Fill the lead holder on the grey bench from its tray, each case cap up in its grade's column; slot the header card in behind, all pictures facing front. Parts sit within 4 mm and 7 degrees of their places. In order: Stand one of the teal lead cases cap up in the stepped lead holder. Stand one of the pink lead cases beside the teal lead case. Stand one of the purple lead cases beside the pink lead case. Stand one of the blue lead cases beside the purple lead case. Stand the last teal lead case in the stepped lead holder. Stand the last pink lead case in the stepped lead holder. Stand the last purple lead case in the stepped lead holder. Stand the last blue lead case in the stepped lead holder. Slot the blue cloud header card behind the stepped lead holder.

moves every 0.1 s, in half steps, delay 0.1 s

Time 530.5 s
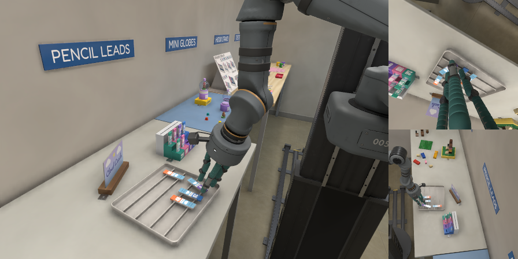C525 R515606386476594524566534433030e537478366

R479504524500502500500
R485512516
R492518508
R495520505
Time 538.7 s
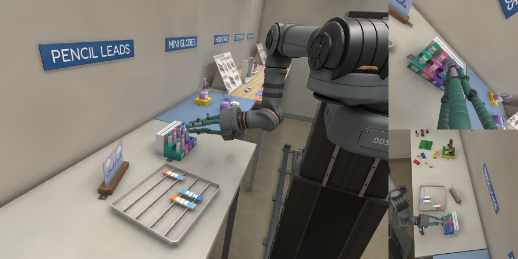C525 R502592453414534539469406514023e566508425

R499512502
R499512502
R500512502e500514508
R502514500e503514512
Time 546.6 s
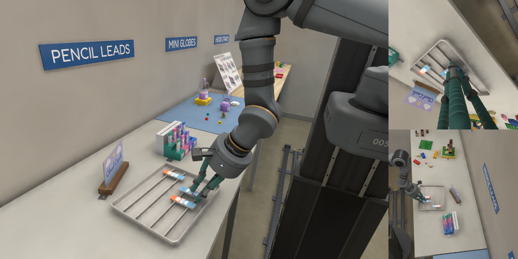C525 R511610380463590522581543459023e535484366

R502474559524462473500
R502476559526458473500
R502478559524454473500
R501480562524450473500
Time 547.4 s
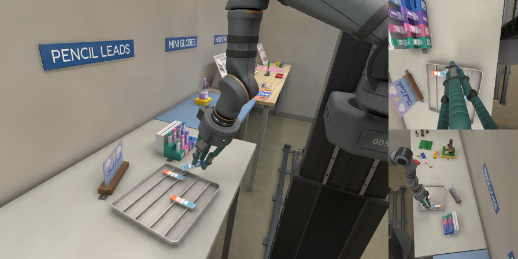C525 R511599405478591535594510531023e532473376

R500480566525436475500
R502482565525434475500
R501484564527432477500
R497482563527432477500
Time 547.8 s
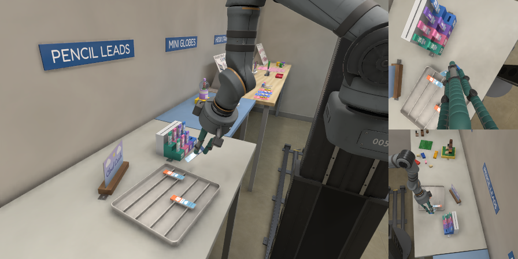C525 R511595420477588541569485571023e533471385

R497482563528432479500
R496484561528432481500
R498484560531432484500
R498484558532432486500
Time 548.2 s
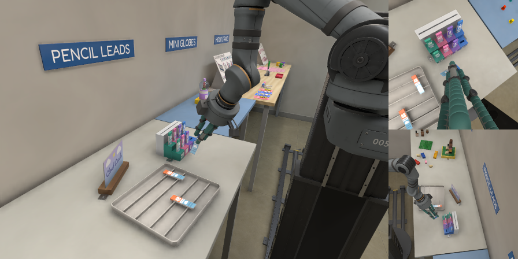C525 R511592433468584545521460589023e538471395

R495486557534432488500
R493488555536434489500
R493488555538436495500e548526571
R492490553541436500500e558536578
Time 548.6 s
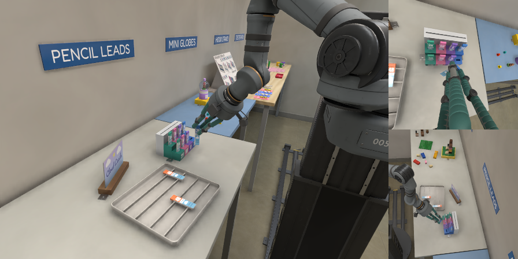C525 R509589446453576545473439574023e547474407

R490494552545440506500e564552575
R489500548544446512500
R489508538536460520500
R490516527523474525500
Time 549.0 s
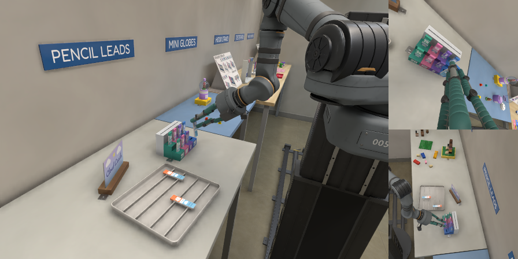C525 R508587456434562542451422538023e559484423

R492520516511488520500
R496520507501498512500
R498516500
R500510500499500502500
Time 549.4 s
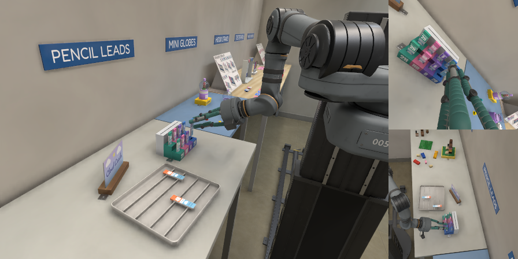C525 R506591461419545537458411517023e566499431

hold
hold
hold
hold
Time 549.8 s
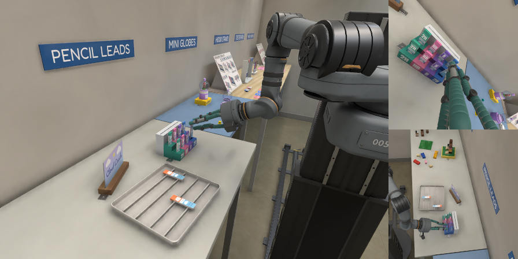C525 R506592462418544537460410518023e567501431

hold
hold
R500506500
R500510500498500499500
R500512500
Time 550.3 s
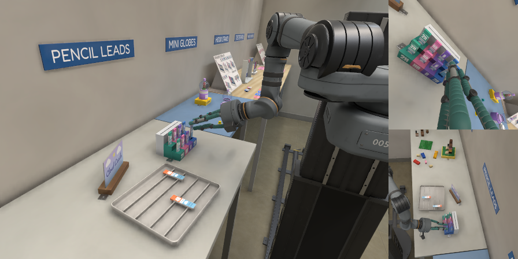C525 R505593462418544537460410518023e567501432

R500512500498500500500
R500516500
R500520500
R500522500
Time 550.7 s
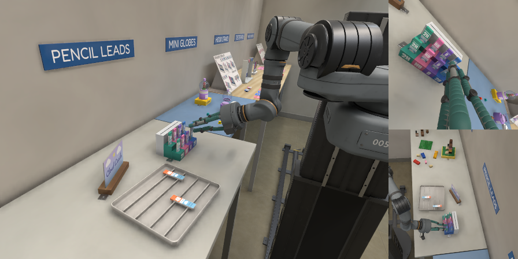C525 R505596462418545536460410520023e567504432

R502522500
R500516500
R500512500
hold
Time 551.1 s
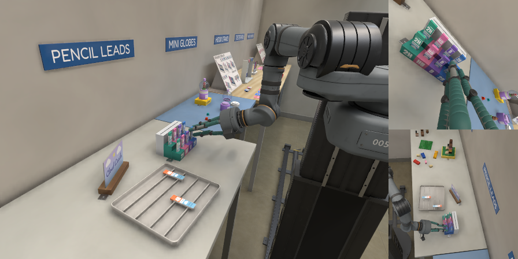C525 R505600461418544536460410520023e567508433

hold
hold
R500500500500500500510
R500500500500500500507
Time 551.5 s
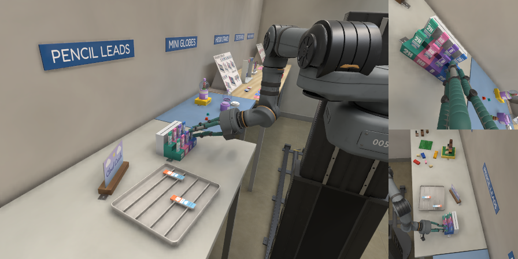C525 R505601462418545536460410520023e566509433

hold
hold
hold
hold
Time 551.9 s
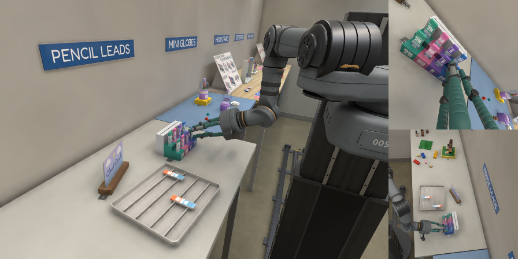C525 R505601462418545536460410520030e566509433

hold
R505492495500500498500
R510482489499500494500
R507470478496502484500
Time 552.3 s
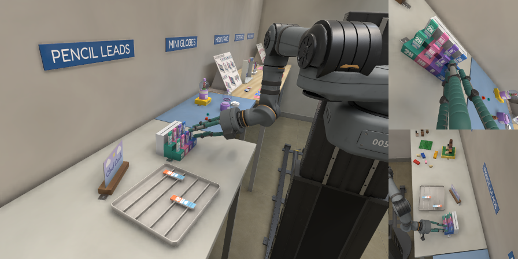C525 R506600461419546536459411520030e567508433

R496466466493504473500
R479468456487508464500
R465472451480512462500
R455476449476516463500
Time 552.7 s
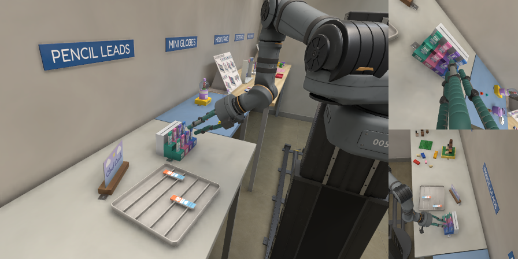C525 R504593453432564535442423528030e559490424

R448480449477520464500
R444482448478522468500
R442484446479524472500
R440486447481524474500
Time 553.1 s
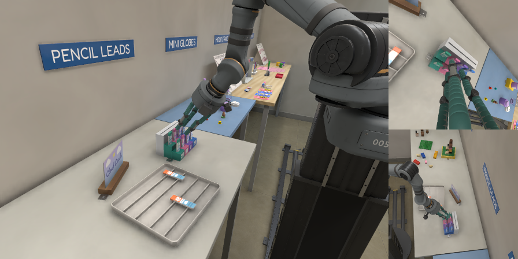C525 R494588442455584531432446549030e539472406

R440488449482524476500
R440488449482524478500
R440488449483526481500
R439490443484526483500
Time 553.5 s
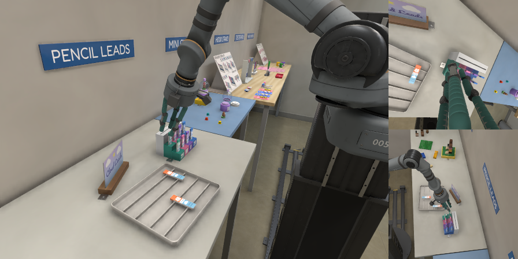C525 R480586431476594525435465567030e525468391

R439492443484524483500
R438494447484524485500
R436496450485522487500
R438496447485520491500
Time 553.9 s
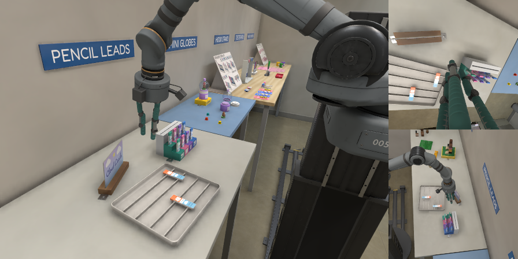C525 R466584419492598517445481582030e514472385

R440496447486518493500
R442496448486516495500
R443500452487512497500
R448502457487506499500
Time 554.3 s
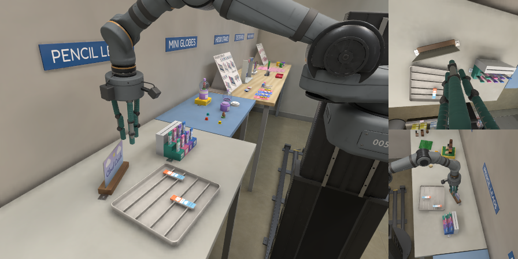C525 R453583407500600508456493589030e504482383

R456504463490502500500
R469508475492502502500
R482510484494500501500
R490508492
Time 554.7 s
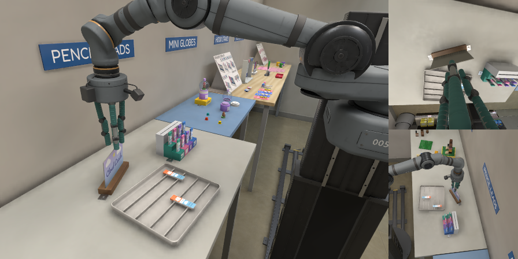C525 R445584400501600501458499591030e499492383

R493506498
hold
hold
hold
hold
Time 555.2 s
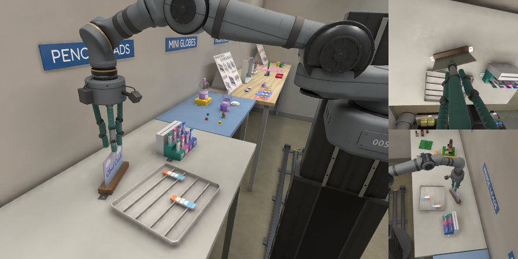C525 R444585399500600500458500591030e498494384

hold
R500508502499498506500
R503518505498498511500
R503524503
R500526502
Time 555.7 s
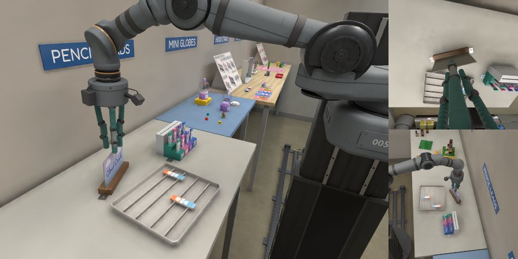C525 R445587400497600500457499590030e500491384

R498524500
R498518500
hold
R500502500500500502500
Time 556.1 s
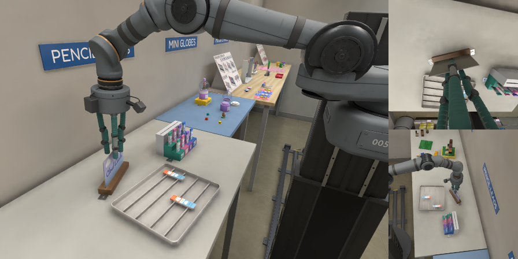C525 R444592400496600499457499590030e499494384

hold
hold
R500500500500500500470
R500502500
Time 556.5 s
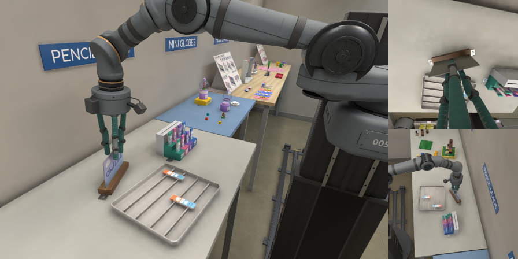C525 R445592400495600500457498590030e499494384

hold
hold
hold
hold
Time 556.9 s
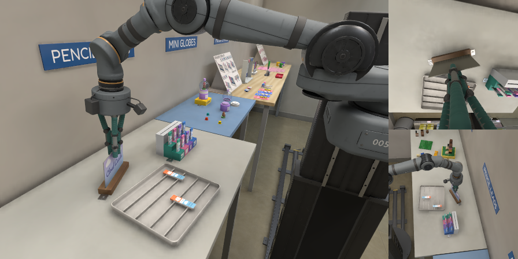C525 R445593400495600500457498590008e499494384

R500494500
R500486500
R502476500
R502470501
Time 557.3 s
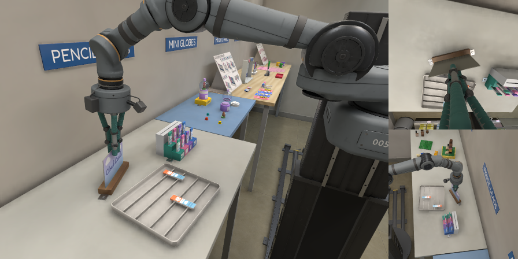C525 R444591400495600500457498590006e499493384

R503470503501500498500
R505474511501500496500
R510468533504504491500
R520460557505510486500
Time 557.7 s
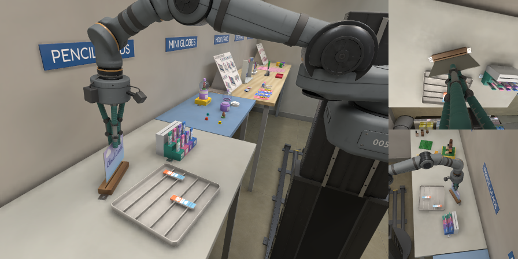C525 R445584402497600501457498590006e500490384

R532458581505518486500
R544460596505526488500
R554462602506528490500
R562466600505526495500
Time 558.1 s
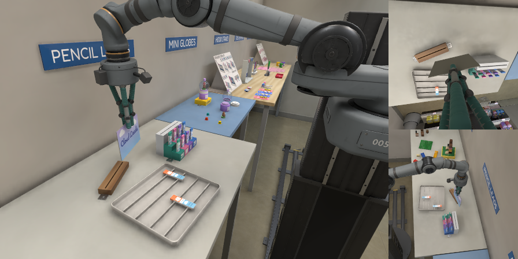C525 R451576417506600504469498595006e501491393

R567468597502522500500
R570472592500520502500
R571474590497514505500
R572480585496510507500
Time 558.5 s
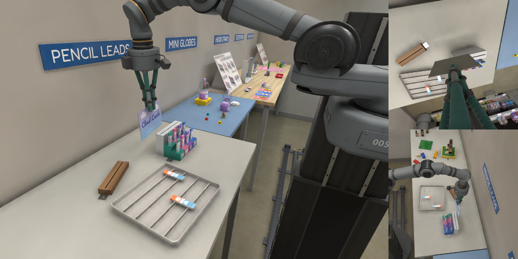C525 R467568441507600504487497599006e509483405

R565488571496506507500
R550496552496502507500
R530502532
R518508516499500502500
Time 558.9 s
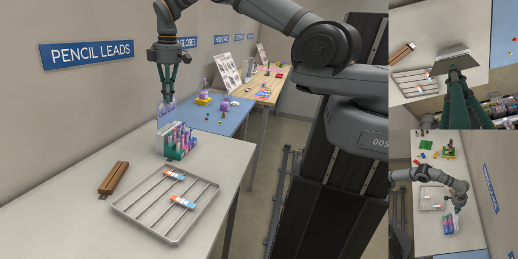C525 R480566455501600500491500600006e520477415

R508510506
R502506501
hold
hold
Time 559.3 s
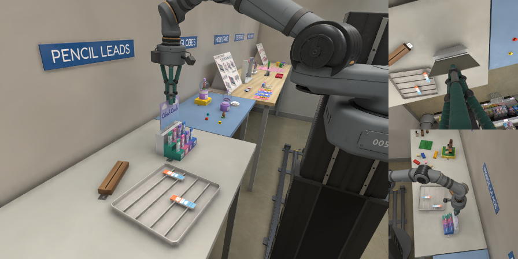C525 R481568456500600500491500600006e521476417

hold
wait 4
R500512500498498500500
R500522500
R500520500
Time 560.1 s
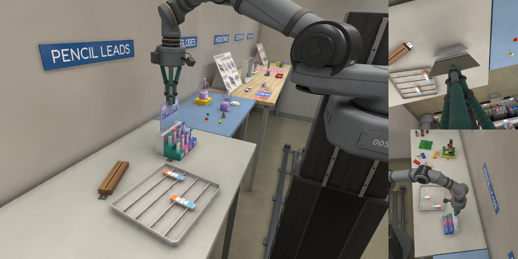C525 R481569456500600499490501599006e521477417

R500512500500500502500
R500508500
R500508498
hold
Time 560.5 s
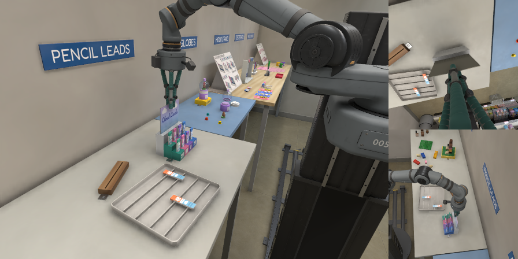C525 R481572456499600499490500599006e521478418

hold
hold
R500506500
R500512500
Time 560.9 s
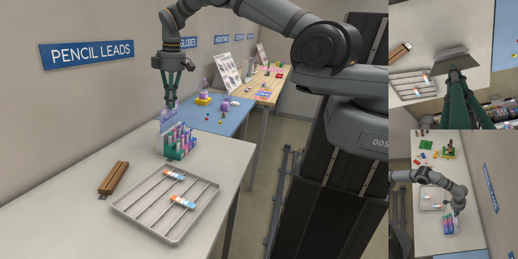C525 R481573456499600499490500599006e521479418

R500518500
R500520500
R500516500
R500510500
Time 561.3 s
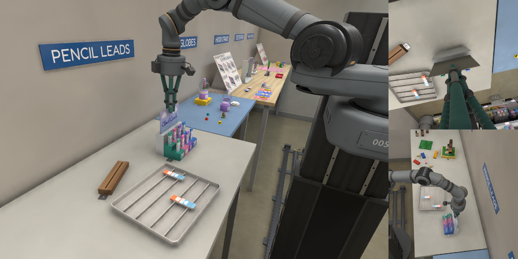C525 R481577456500600499490501599006e520480418

hold
hold
hold
R500500500500500500524
hold
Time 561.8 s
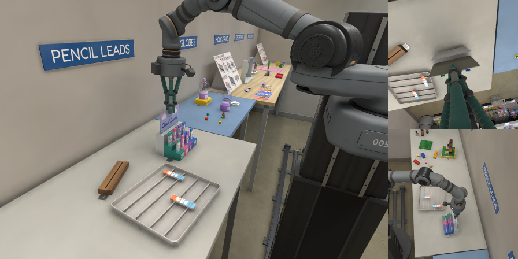C525 R481577456499600499490500599006e520481418

hold
hold
hold
hold
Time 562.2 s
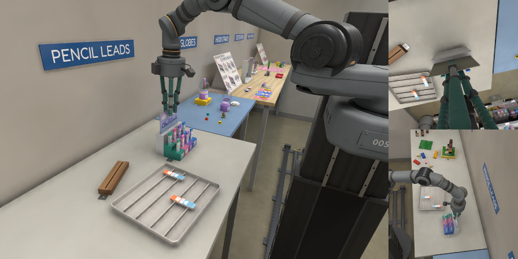C525 R481577456499600499490501599030e520481418

R500494500
R500486500
R500472500
R502458500
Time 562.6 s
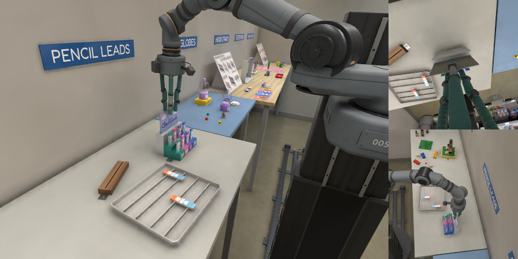C525 R481575456499600499490501599030e520480418

R506442499
R513434493
R520434491
R524442488
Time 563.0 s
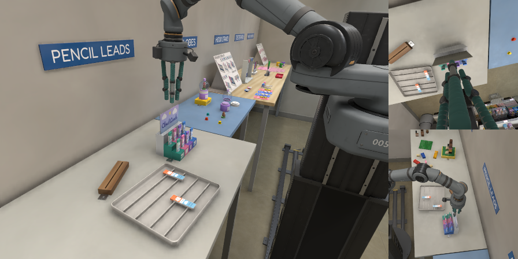C525 R483562456499600500490500599030e523473416

R522456490
R515474492
R507488496
hold
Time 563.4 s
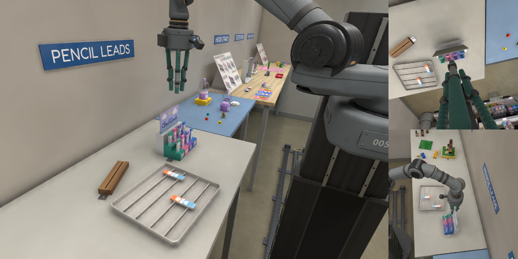C525 R487554454499600500490500599030e527466413

hold
hold
hold
hold
